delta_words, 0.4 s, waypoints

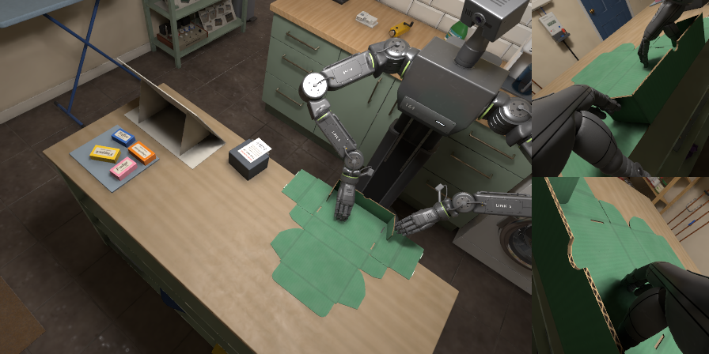R 424 1064 649, -1 100 0, -10 -1 -100, 81, tips 13 -11 103, 17 89 104, 3 89 105, -10 89 102, -24 88 86. L 636 1022 578, -20 97 17, 90 10 43, 81, tips 13 10 103, 17 -85 105, 4 -89 105, -11 -89 102, -24 -88 86. Base. Camera 1918, 9 81 58, 99 -12 0

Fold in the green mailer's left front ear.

R down 10 tipaway 3 tipright 1t500500500i500501500m501505501r500500500 L left 39 up 1 away 29 tipaway 3 ccw 16 tipleft 1 close 1t500500500i501494498m500501500r500500500l500500499 B500500500
